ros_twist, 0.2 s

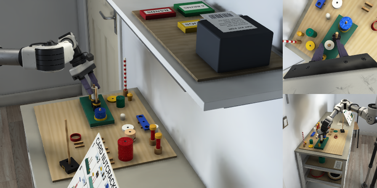R 721 33 115, 35 -36 -87, -72 -69 0, 42. Base. Camera 351 -1685 1044, 28 83 -48, 95 -32 -1

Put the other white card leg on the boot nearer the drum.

twist: {linear: {x: 0.001, y: -0.005, z: 0.092}, angular: {x: 0.00, y: 0.00, z: -0.02}}
gripper: {position: 0.042}
cmd_vel: {linear: {x: 0.000, y: 0.000}, angular: {z: 0.00}}
